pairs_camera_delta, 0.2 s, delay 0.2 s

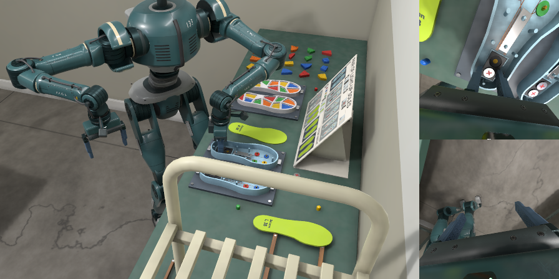R -347 28 1333, 2 75 66, -86 35 -38, 110. L 43 28 1468, 2 76 65, -6 65 -76, 31. Base. Camera 1850, -2 -76 -65

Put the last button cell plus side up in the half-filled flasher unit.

R: position x=+0 y=+0 z=+0 | L: position x=+4 y=-17 z=-20 rotation rx=-0.2 ry=+1.2 rz=+0.2 | base forward=+0 left=+0 turn_left=+0.0
